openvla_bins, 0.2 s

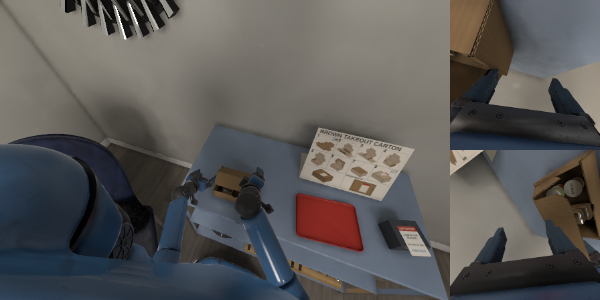R 121 117 738, 24 -21 95, -52 80 30, 73. L -96 132 932, 40 -24 88, -91 -25 34, 94. Base. Head 20 52. Camera 1701, 0 -62 -79

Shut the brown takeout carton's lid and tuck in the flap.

108 122 131 115 131 103 194 128 128 128 128 128 128 255 128 128 128 128 128
